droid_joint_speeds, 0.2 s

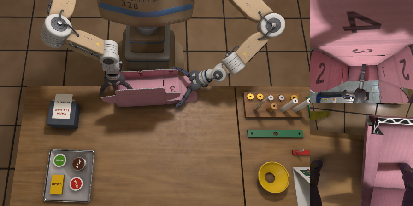R joints 105 9 -121 104 -60 -5 88, 396 -134 818, 18 -1 -98, -8 100 -2, 126, tips 0 -75 146, 0 75 147. L joints 76 54 -105 105 -23 17 -37, 370 136 828, 6 -80 -60, 100 8 0, 126, tips 0 96 131, 0 -96 133. Torso joints 456. Base. Camera 859 47 2103, -31 0 -95, -1 100 0

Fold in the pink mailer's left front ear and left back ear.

[0.00, 0.00, 0.00, 0.00, 0.00, 0.00, 0.00, 0.07, 0.000, 0.000, 0.000, 0.000, 0.000, 0.000, 0.02, -0.03, 0.02, 0.00, -0.02, -0.01, 0.04, 0.00, 0.000, -0.014, 0.010, 0.000, 0.027, 0.016, 0.000, 0.000, 0.000, 0.00]
